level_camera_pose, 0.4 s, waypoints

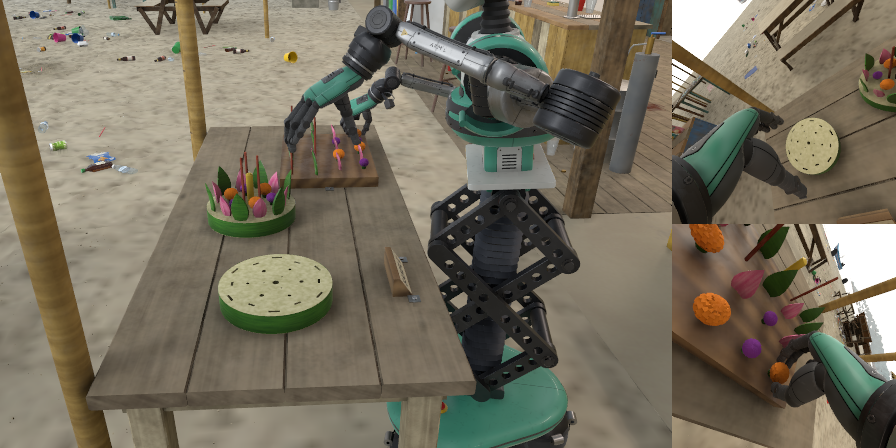R 69 583 1832, -2 94 34, -100 0 -5, 29, tips 15 24 124, 24 69 126, 6 68 125, -10 41 62, -21 39 56. L -21 331 986, 0 100 0, 99 0 17, 96, tips 15 12 123, 21 -106 124, 4 -106 125, -13 -107 122, -28 -104 102. Base. Camera 612, 0 45 89, 100 0 0
R517646708498594534400500495029t500500500i500500500m500500500r500500500l500500500 L495583496500600500599500517096t500500500i500500500m500500500r500500500l500500500 B500500500

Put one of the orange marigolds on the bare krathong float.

R517640708498594534400500495014t500504499i500499499m500497499 L495583497
